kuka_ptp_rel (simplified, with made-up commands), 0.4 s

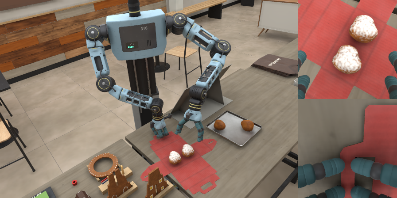R joints 32 1 -83 65 34 -72 47, 335 44 -6, -1 0 -100, 93 38 0, 6, tips 19 -10 109, 19 11 109, -19 11 109, -19 -10 109. L joints 44 51 -76 96 54 -43 100, 507 177 125, 37 -31 -88, -64 -77 0, 104, tips 19 60 132, 19 -60 131, -19 -60 131, -19 61 132. Torso joints 935. Base. Camera 1357 -56 939, -83 5 -55, 13 99 -10

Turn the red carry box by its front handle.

R: PTP_REL {A1 0.49, A2 6.19, A3 -0.89, A4 6.64, A5 1.27, A6 -0.22, A7 -5.64}
R: GRIP(0.0)
L: PTP_REL {A1 2.88, A2 -2.55, A3 -1.42, A4 -4.28, A5 2.19, A6 -4.28, A7 2.75}
L: GRIP(70.9)
L: SET_thumb({thumb_x 0.0, thumb_y -11.4, thumb_z -1.8})
L: SET_index({index_x 0.0, index_y 11.6, index_z -2.6})
L: SET_middle({middle_x 0.0, middle_y 11.2, middle_z -2.7})
L: SET_ring({ring_x 0.0, ring_y -10.7, ring_z -1.7})
SET_torso({t1 -1.4})
